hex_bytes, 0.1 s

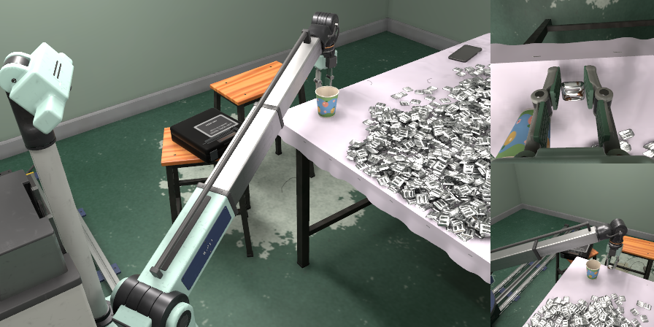R 218 826 1639, 0 100 1, 85 -1 53, 27. Base. Camera 1542, -4 57 82, 100 6 0

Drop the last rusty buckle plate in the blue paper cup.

79D7CD72977B849817C4E800800800
